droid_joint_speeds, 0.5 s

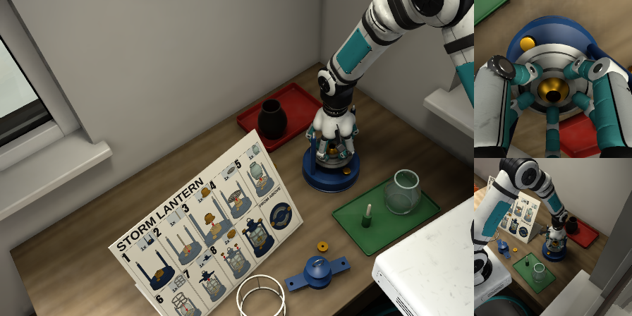R joints -1 39 112 0 28 -7, 541 9 99, 0 0 -100, 99 13 0, 52, tips 0 -33 146, 32 -10 146, 20 28 146, -20 27 146, -31 -10 146. Torso joints 773. Base. Camera -59 511 1065, 58 -22 -78, -49 -87 -12

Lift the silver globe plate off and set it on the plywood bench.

[0.00, -0.04, 0.01, 0.00, 0.03, 0.00, 0.77, 0.000, 0.000, 0.000, 0.000, 0.000, 0.000, 0.000, 0.000, 0.000, 0.000, 0.000, 0.000, 0.000, 0.000, 0.000, 0.000, 0.000, 0.000, 0.000]
